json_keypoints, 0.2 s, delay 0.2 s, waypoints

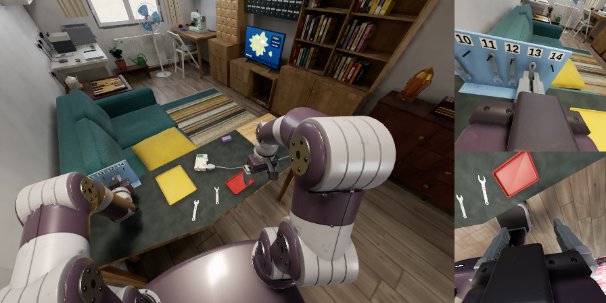R 316 -266 183, 0 0 -100, 0 -100 0, 94. L 563 288 104, 91 27 -31, 29 -96 -1, 9. Base. Camera 17 -27 713, 65 -24 -73, -34 -94 0
{"right": {"points": [316.6, -266.4, 302.8, 316.4, -209.4, 182.8, 316.4, -323.4, 182.8]}, "left": {"points": [454.4, 255.3, 141.9, 567.6, 274.2, 104.0, 559.4, 301.9, 104.2]}, "base": [0.0, 0.0, 0.000]}

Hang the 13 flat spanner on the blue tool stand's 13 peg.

{"right": {"points": [316.2, -266.7, 302.8, 316.0, -209.6, 182.9, 316.0, -323.6, 182.8]}, "left": {"points": [462.3, 257.6, 141.1, 577.8, 267.8, 102.4, 565.0, 311.9, 103.3]}, "base": [-0.1, 0.3, 0.000]}
